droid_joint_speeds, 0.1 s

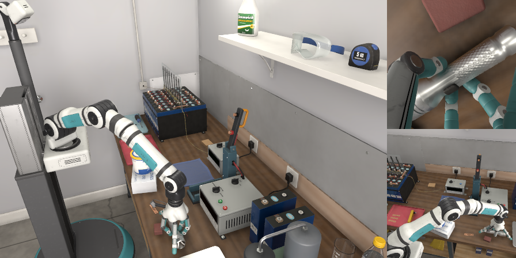R joints 54 62 63 -3 56 -50, 448 -553 22, -5 0 -100, 100 -5 -5, 29, tips 0 -23 148, 113 -37 129, 13 18 148, -13 18 148, -110 -36 131. Torso joints 602. Camera 219 -1449 950, 30 84 -45, 93 -36 -4

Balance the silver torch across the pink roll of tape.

[0.00, 0.00, 0.00, 0.00, 0.00, 0.00, 0.93, 0.000, 0.054, -0.028, -0.031, 0.010, 0.030, -0.023, -0.043, -0.028, 0.023, -0.042, -0.029, 0.030, 0.010, 0.030, 0.000]
